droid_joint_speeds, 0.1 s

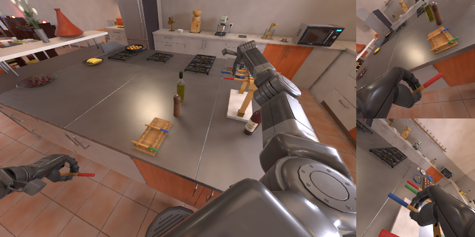R joints 85 56 -61 33 45 -58 30, 568 -734 260, 11 -15 -98, 61 -77 19, 7, tips 15 35 124, 24 57 125, 7 58 125, -11 43 56, -22 42 51. L joints 99 72 -112 126 64 -44 34, 402 237 141, 0 0 -100, -86 50 0, 7, tips 15 -36 124, 24 -58 125, 6 -58 125, -10 -43 55, -22 -42 51. Torso joints 392. Base. Head -28 45. Camera 64 -39 606, 62 -33 -71, -47 -88 0

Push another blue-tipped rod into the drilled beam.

[-0.02, 0.05, 0.02, 0.01, 0.02, 0.01, -0.04, 1.00, 0.000, 0.000, 0.000, 0.000, 0.000, 0.000, 0.000, 0.000, 0.000, -0.003, 0.012, -0.002, 0.000, 0.000, 0.000, 0.00, 0.00, 0.00, -0.01, 0.00, 0.00, 0.00, 1.00, 0.000, 0.000, 0.000, 0.000, 0.000, 0.000, 0.000, 0.000, 0.000, 0.000, 0.000, 0.000, 0.000, 0.000, 0.000, 0.000, 0.000, 0.000, 0.00, 0.00, 0.00]
